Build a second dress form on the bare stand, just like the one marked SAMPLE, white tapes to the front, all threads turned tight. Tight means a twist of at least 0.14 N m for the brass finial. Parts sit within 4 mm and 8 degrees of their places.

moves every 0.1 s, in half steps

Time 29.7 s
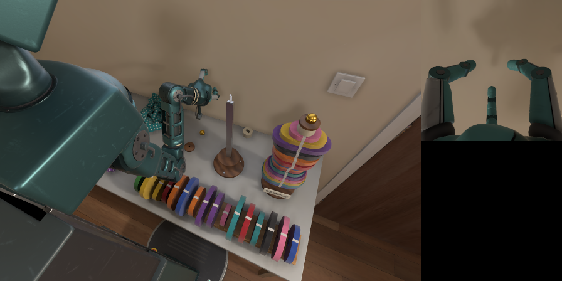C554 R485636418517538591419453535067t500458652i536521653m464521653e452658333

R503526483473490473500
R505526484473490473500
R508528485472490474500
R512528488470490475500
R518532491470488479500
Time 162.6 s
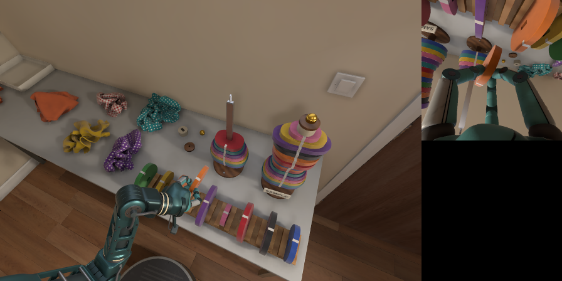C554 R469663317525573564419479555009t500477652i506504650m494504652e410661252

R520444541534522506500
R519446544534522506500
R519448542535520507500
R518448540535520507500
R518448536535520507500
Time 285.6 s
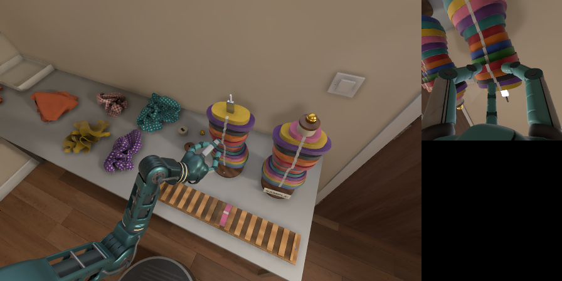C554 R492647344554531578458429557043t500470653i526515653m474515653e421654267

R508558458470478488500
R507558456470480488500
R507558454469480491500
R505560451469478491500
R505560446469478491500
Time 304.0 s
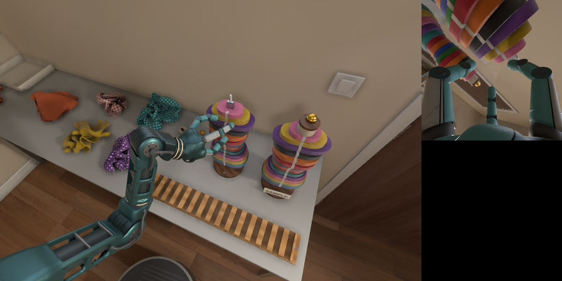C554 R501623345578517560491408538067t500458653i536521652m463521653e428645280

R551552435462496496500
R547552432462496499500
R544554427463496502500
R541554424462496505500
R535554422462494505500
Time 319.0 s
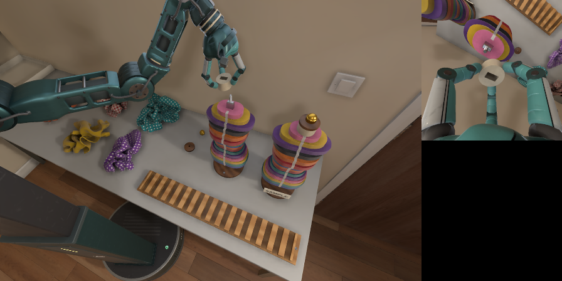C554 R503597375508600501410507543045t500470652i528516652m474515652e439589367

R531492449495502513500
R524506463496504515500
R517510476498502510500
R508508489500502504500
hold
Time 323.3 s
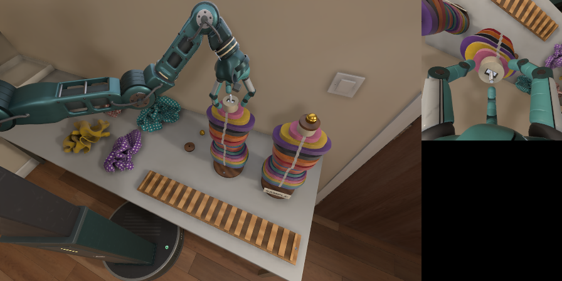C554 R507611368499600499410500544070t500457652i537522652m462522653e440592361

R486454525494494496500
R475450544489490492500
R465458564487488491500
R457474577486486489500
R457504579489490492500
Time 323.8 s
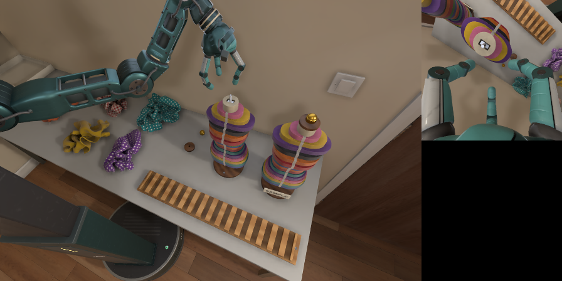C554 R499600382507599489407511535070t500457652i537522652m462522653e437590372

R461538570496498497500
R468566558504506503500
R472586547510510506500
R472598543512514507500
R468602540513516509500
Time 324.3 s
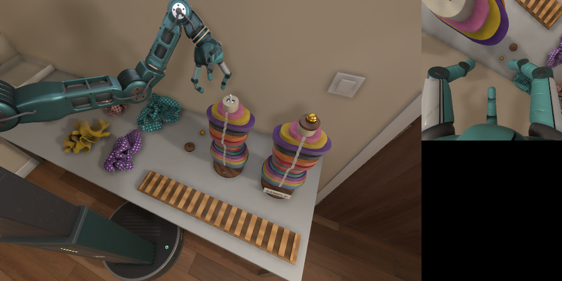C554 R491620396504600495409506542070t500457652i537522652m462522653e429603380

R464600540512518510500
R460600537511518508500
R457600535510518506500
R456600528508518507500
R452598526508520507500
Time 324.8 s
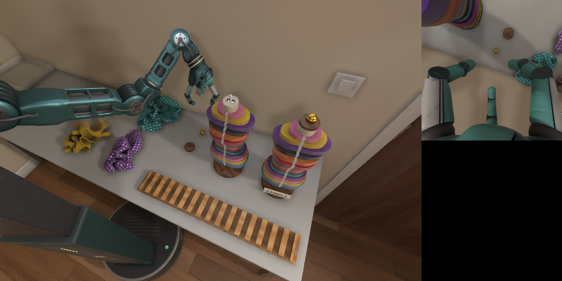C554 R480645405497600503417496556070t500457652i537522652m462522653e421618380

R449600523508520507500
R447598519506520508500
R444598514506522508500
R444596508505522506500
R444596503502522504500
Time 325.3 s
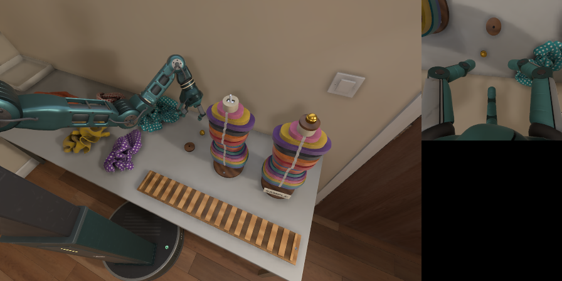C554 R466671409492599510430488570070t500457652i537522652m462522653e411633378

R450594493499520503500
R461594479496518500500
R472592467494514496500
R481590458490512494500
R488586453488510495500
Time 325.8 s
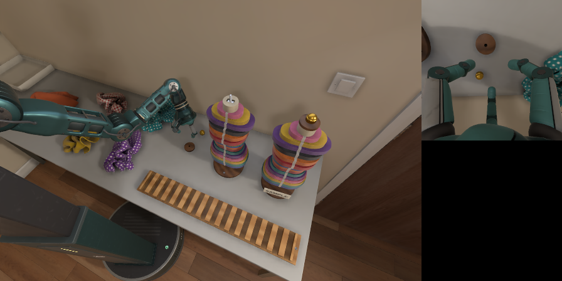C554 R459692403495600506439492579070t500457652i537522652m462522653e400644372

R491580455488508495500
R493564463493506495500
R495544476496504495500
R497524486496504497500
hold
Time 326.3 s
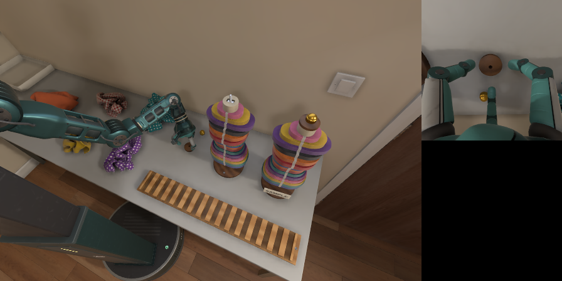C554 R457707394499600500444500583070t500457652i537522652m462522653e396648368

hold
hold
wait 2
R501504502
R501512502
R501520502
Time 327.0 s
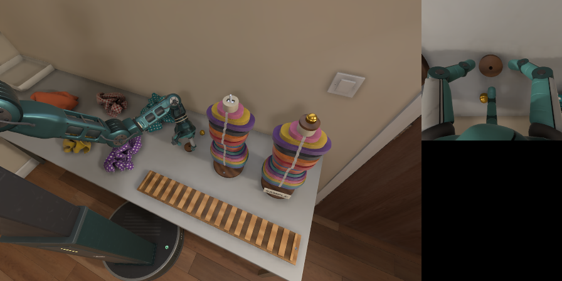C554 R457708395499600500444500583070t500457652i537522652m462522653e396648368

R500526500
R500528500
R500528500
R500522500
R500514500
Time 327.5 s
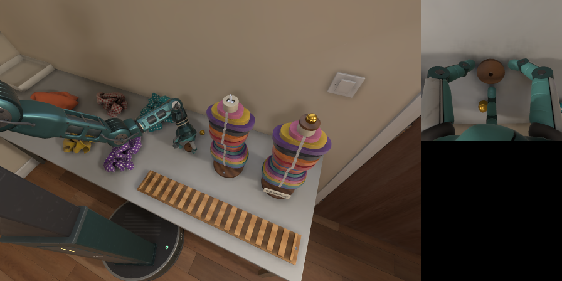C554 R457715395499600499444500583070t500457652i537522652m462522653e397648368

R500506500
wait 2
Rt500505500i496498500m504497500
hold
Rt500505500i496498500
Rt500505500i496498500m504497500
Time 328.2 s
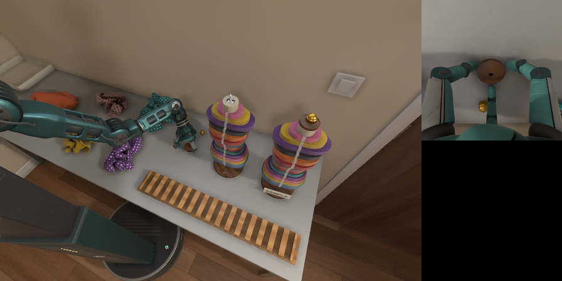C554 R458715395500600500444500583062t500461653i534520652m465520652e397648368

Rt500505500i496498500m504497500
Rt500505500i496498500m504497500
Rt500505500i496498500m504497500
Rt500505500i496498500m504497500
Rt500501500i499499500m501499500
Rt500504498i495497498m505497498
Rt500507497i490495497m510494497
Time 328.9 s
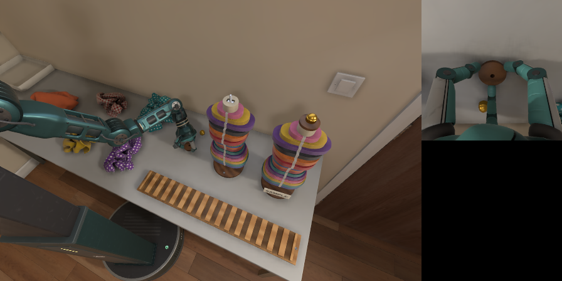C554 R458715395500600500444500583053t500467653i530517653m468518653e397648368

Rt500509497i488493496m512493496
R500498500
R500492500
R498480501
R497466504499498498500
R492448511496494493500
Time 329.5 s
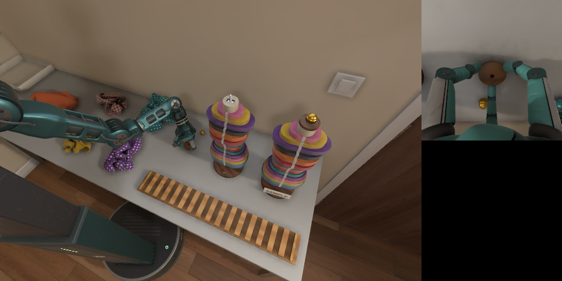C554 R457713395499600500444500583050t500468652i529517652m470518652e396648368

R482434518492490488500
R471422528489486483500
R462414536486482480500
R464410540486482480500
R475410539485482483500
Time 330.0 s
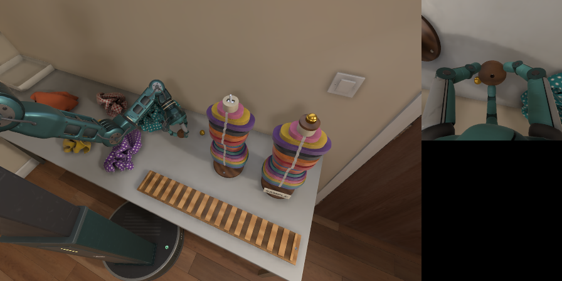C554 R451691402515598491435517574050t500468652i529517652m470518652e388651371

R499414534488484490500
R525416528491486500500
R549418518495490509500
R567418509498492514500
R573416500501492515500
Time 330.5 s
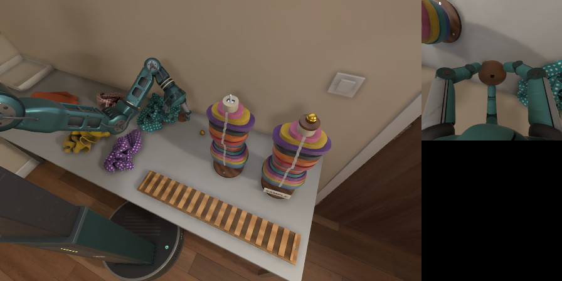C554 R456672408517598486428521566050t500468652i529517652m470518652e396642381

R572414492501490515500
R568414484500490513500
R566412481502492513500
R562412476501492511500
R557412472500490509500
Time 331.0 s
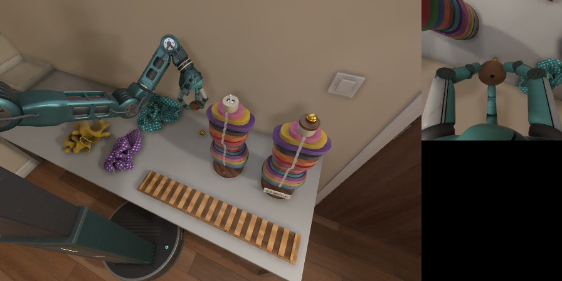C554 R475648404504599488420510559050t500468652i529517652m470518652e414624384

R554412465502488508500
R552410461501490506500
R548410456501490506500
R542410455500490504500
R541410451500490504500
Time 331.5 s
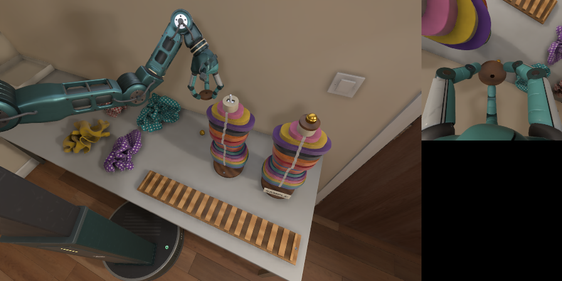C554 R488625394498599488414505551050t500468652i529517652m470518652e427606381

R537410448498488505500
R533410446498488505500
R530412443499490503500
R530424443503492501500
R535440440506494499500
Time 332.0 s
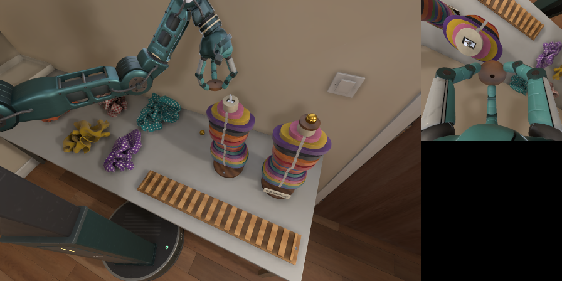C554 R496603380496599487410502543050t500468652i529517652m470518652e436588373

R539466443510496497500
R544490449513500496500
R541508460513504496500
R531510473512504496500
R518508487507502496500
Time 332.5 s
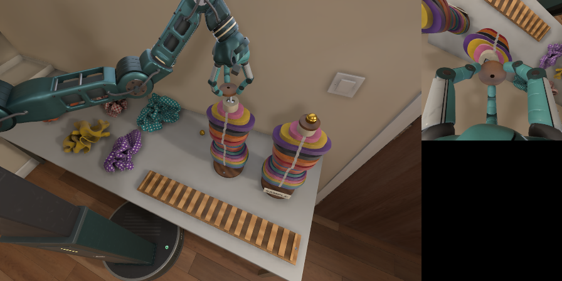C554 R506600368498600497410499543050t500468652i529517652m470518652e441582362

R507504496504502498500
hold
R500500500
hold
hold
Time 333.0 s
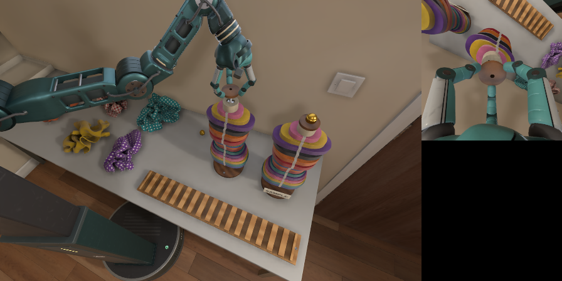C554 R507601368499600499410499544050t500468652i529517652m470518652e441582361

hold
hold
R500502500
R499506498
R500512496
R500514496499500498500
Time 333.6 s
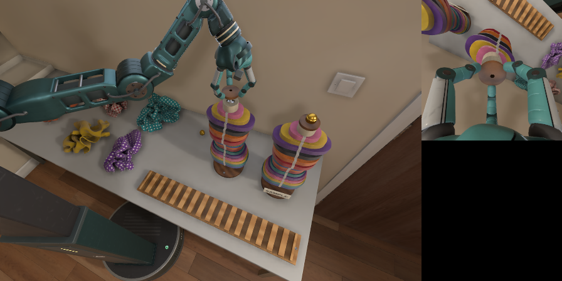C554 R507602367499600499410499544050t500468652i529517652m470518652e441583361

R499516498
R498518501
R498518501
R500516500
R500518500
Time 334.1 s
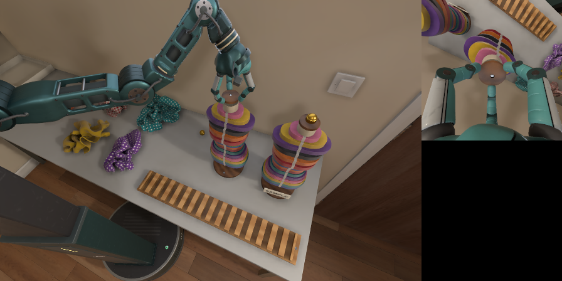C554 R507606367500600499410500544050t500468652i529517652m470518652e441588361

R500516500
R500512500
R500508500
hold
hold
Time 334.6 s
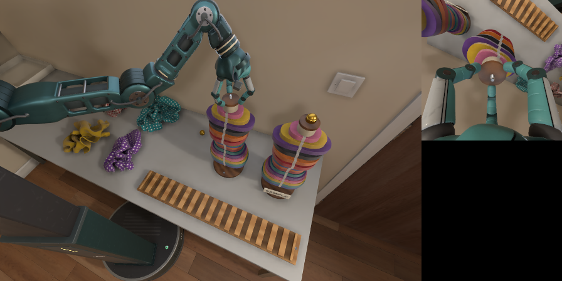C554 R507609367500600499410500544050t500468652i529517652m470518652e441590361

Rt500506498i492495497m508495498
Rt500502499i497498499m503498499
Rt500499500i501500500m499500500
Rt500499500i501501500m499501500
Rt500498500i502501500m498501500
Rt500498500i502501500m498501500
Rt500493500i505503500m495503500
Rt500491500i506504500m494503500
Rm496502500
hold
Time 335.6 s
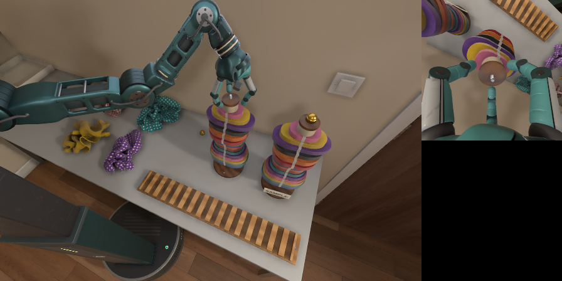C554 R507609367499600499410500544066t500459652i535520652m463521652e440590361

hold
R500492500
R499482503
R499472507
R497466517501498502500
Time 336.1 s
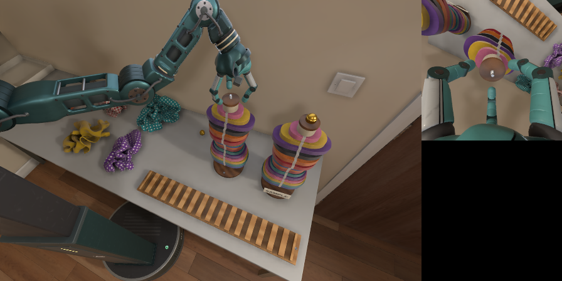C554 R507606368499600499410500544070t500457652i537521652m463522652e441588361

R493476535503492501500
R485494556507486501500
R474520575509478500500
R466538586512472501500
R456550588512466501500
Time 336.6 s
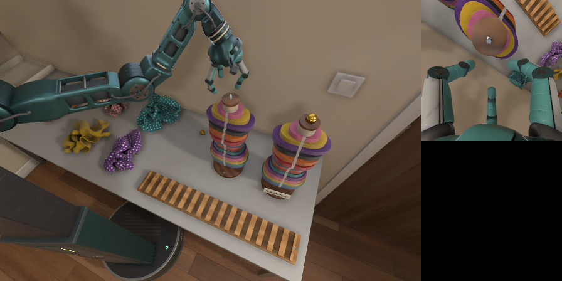C554 R502608385498600505404497528070t500457652i537521652m463522652e438590368

R448552586512464501500
R440552581513462498500
R432550576513462498500
R430550570511462499500
R431552563509464500500
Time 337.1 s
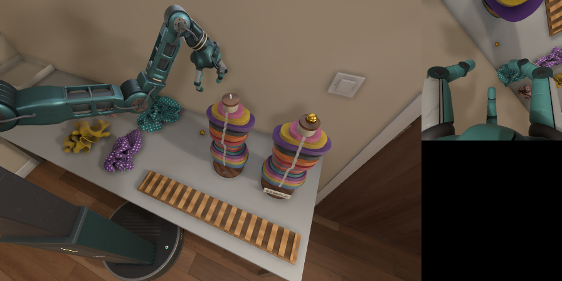C554 R486621405496599514400497494070t500457652i537521652m463522652e430609374

R440560550507470501500
R451570537504476500500
R469584524499484498500
R485594514496490497500
R493602508495494498500
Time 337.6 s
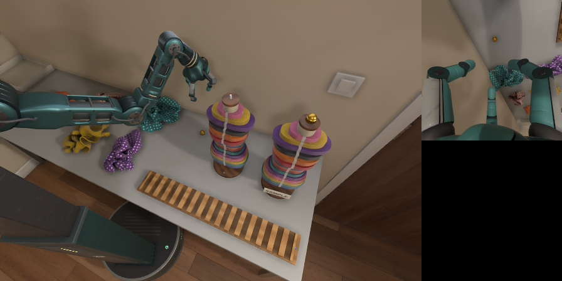C554 R477642413496599514403499478070t500457652i537521652m463522652e420625375

R495604507495494498500
R495604507495494498500
R495604504495496498500
R495604504494496496500
R495604507494496496500
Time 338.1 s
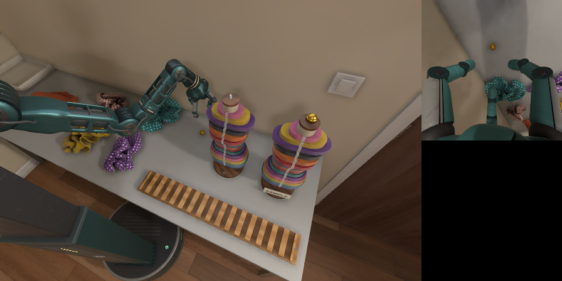C554 R475669414496600508404499473070t500457652i537522652m463522652e411637372

R495604507494494496500
R495604507495494498500
R495604504494494496500
R496602506494496496500
R495596504494496496500
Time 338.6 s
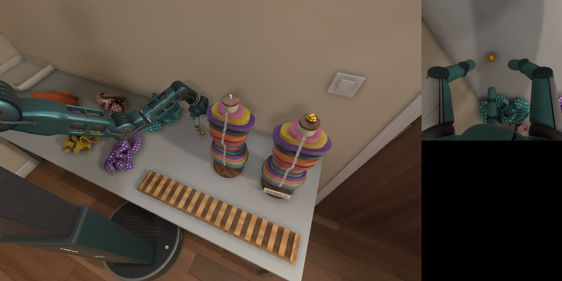C554 R474695415498600501405498469070t500457652i537522652m463522652e405641371

R496584506496496497500
R495560504
R497538504499498498500
R498518501
R500506500
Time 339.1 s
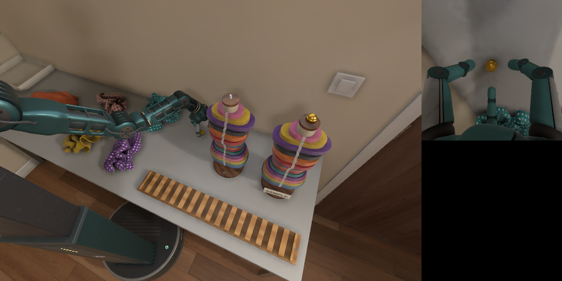C554 R474707416499600500406499467070t500457652i537522652m463522652e405641372

hold
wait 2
R502504499t500505500i495497500m504498500
R502510499t500511500i491495500m509495500
R502518499t500512500i490494500m510494500
R500526500t500503499i496497499m504498499
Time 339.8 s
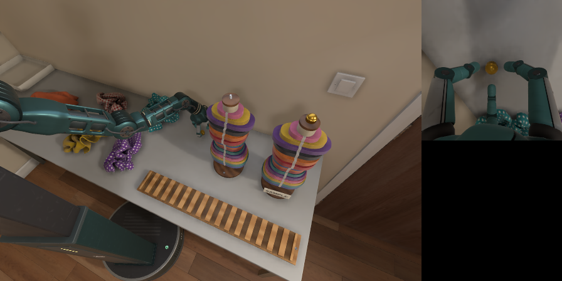C554 R474710416499600500406499467050t500467652i529517652m471517652e405641372

R500528500t500514496i482489493m518490494
R500526500t500502500i498499500m502499500
R500520500t500507499i491495498m509495498
R500514500t500515495i482490492m518490492
R500506500t500497501i505503502m496502502
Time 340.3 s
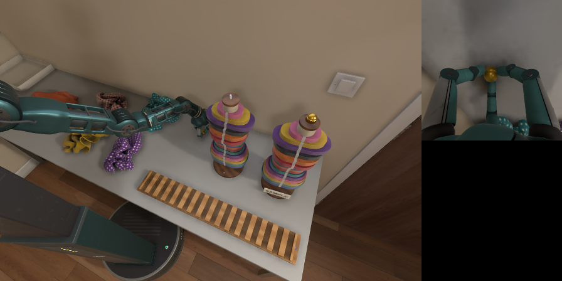C554 R474715416499600500406499467022t500479649i516509648m483510648e407639373

hold
Rt500490503i512507504m488507504
Rt500496502i506503502m494503502
Rt500502501i498499501m502499501
Rt500505500i496498500
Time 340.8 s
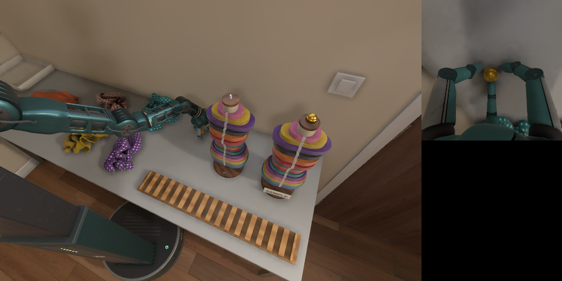C554 R474715416499600500406499467043t500471653i526515653m474515653e407639373

Rt500506500i495497500m505497500
Rt500506500i495497500m505497500
Rt500505500i495497500m505497500
Rt500506500i495497500m505497500
Rt500506500i495497500m505497500
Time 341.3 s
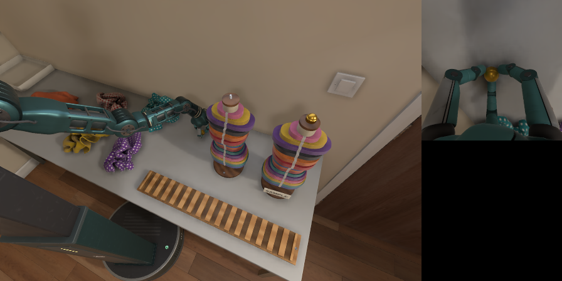C554 R474715416499600500406499467027t500478653i519511653m481511653e407639373

Rt500506500i495497500m505497500
Rt500502499i498499499m502499499
Rt500506497i492495496m508495496
Rt500511494i486492492m514492492
Rt500514493i483490490m518490490
hold
R500494500
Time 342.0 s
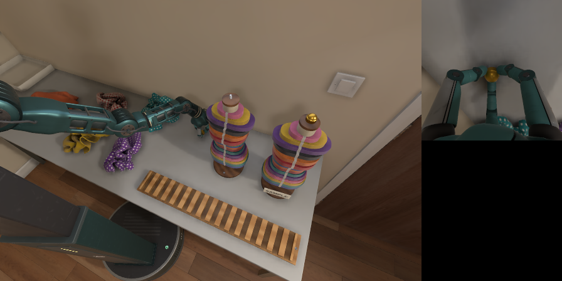C554 R474715416499600500406499467022t500482652i517510652m483510652e407639373

R500486500
R503470501
R504454498497502499500
R508432498494504501500
R512416496489506501500
